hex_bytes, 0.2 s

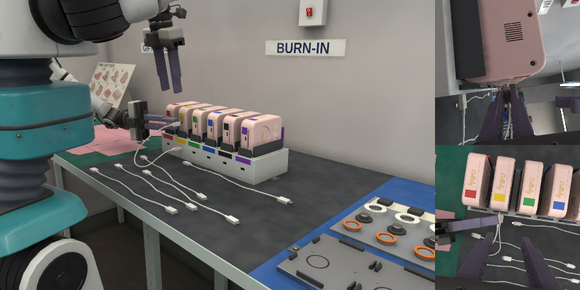R -135 112 994, 10 98 14, 69 4 -73, 50. L -141 233 1045, 87 -3 -49, -2 -100 3, 12. Base. Camera 349, 0 28 96, 100 0 0

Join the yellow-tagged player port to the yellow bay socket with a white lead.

7FB8057F98008008009C38077FE803800800800FF7800800800
